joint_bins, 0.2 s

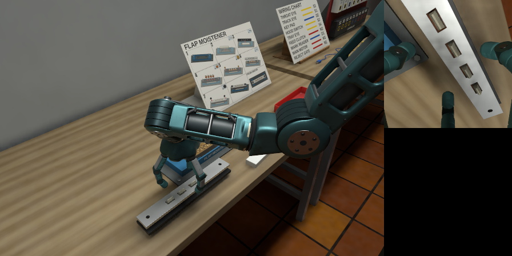R joints -3 23 76 -40 -102 -92, 498 -42 62, -4 1 -100, 4 100 1, 88, tips 0 -53 152, 45 26 152, -46 26 153. Torso joints 815. Base. Camera 324 467 590, 22 -79 -56, -97 -24 -5

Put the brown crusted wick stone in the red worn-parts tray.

144 125 141 127 130 109 124 128 135 128 122 124 128 134 124 128 128 128 128 128
